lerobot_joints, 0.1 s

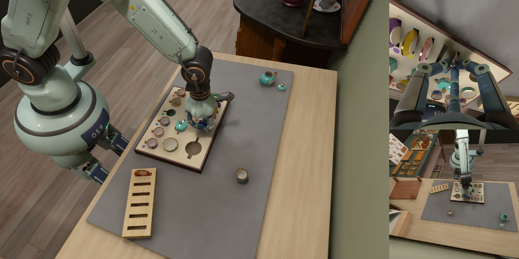R joints -11 32 105 -1 36 102, 465 93 62, 0 1 -100, -1 -100 -1, 6, tips 0 -13 147, 8 6 145, -8 7 145. Torso joints 280. Base. Camera 660 -344 682, -28 53 -80, 93 36 -8
{"j1.pos": -10.5, "j2.pos": 31.7, "j3.pos": 105.3, "j4.pos": -1.3, "j5.pos": 35.6, "j6.pos": 102.1, "grip.pos": 5, "thumb_x.pos": 0.0, "thumb_y.pos": -13.0, "thumb_z.pos": 146.8, "index_x.pos": 8.1, "index_y.pos": 6.5, "index_z.pos": 145.2, "middle_x.pos": -7.9, "middle_y.pos": 6.5, "middle_z.pos": 145.0, "t1.pos": 280.4, "forward.pos": 0.0, "left.pos": 0.0, "turn_left.pos": 0.0}

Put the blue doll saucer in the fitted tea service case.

{"j1.pos": -10.5, "j2.pos": 31.7, "j3.pos": 105.3, "j4.pos": -1.3, "j5.pos": 35.5, "j6.pos": 102.1, "grip.pos": 8, "thumb_x.pos": 0.0, "thumb_y.pos": -16.0, "thumb_z.pos": 146.8, "index_x.pos": 10.6, "index_y.pos": 7.5, "index_z.pos": 145.4, "middle_x.pos": -10.6, "middle_y.pos": 7.6, "middle_z.pos": 145.1, "t1.pos": 280.4, "forward.pos": 0.0, "left.pos": 0.0, "turn_left.pos": 0.0}
